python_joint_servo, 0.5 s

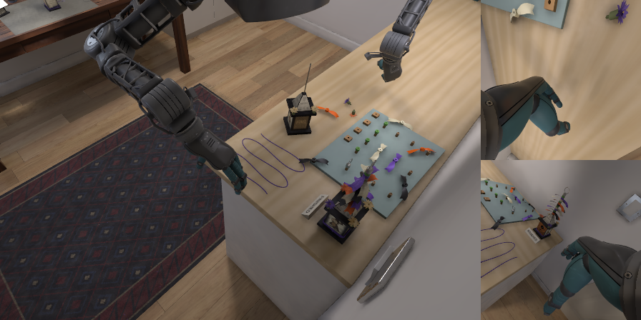R joints -24 56 23 122 76 -68 -26, 412 -385 1016, 1 0 -100, 78 63 0, 96, tips 15 -12 123, 21 106 124, 4 106 125, -13 107 122. L joints 43 89 -102 133 37 -85 53, 122 448 877, -73 47 -50, -64 -21 73, 21, tips 14 -22 124, 15 -73 125, 6 -44 74, -10 -40 66. Torso joints 451. Base. Camera 815 -533 1612, -55 28 -79, 43 90 1
right.servo_j([-0.416, 0.970, 0.400, 2.124, 1.322, -1.184, -0.451])
right.gripper.move(0.096)
right.move_thumb(0.015, -0.012, 0.123)
right.move_index(0.021, 0.106, 0.124)
right.move_middle(0.004, 0.106, 0.125)
right.move_ring(-0.013, 0.107, 0.122)
left.servo_j([0.756, 1.546, -1.787, 2.328, 0.646, -1.483, 0.924])
left.gripper.move(0.021)
left.move_thumb(0.014, -0.022, 0.124)
left.move_index(0.015, -0.073, 0.125)
left.move_middle(0.006, -0.044, 0.074)
left.move_ring(-0.010, -0.040, 0.066)
torso.move(0.451)
base.move(0.000, 0.000, 0.000)

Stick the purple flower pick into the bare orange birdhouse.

right.servo_j([-0.415, 0.970, 0.400, 2.123, 1.323, -1.184, -0.451])
left.servo_j([0.806, 1.381, -1.854, 2.326, 0.684, -1.551, 0.333])
left.move_thumb(0.015, -0.022, 0.124)
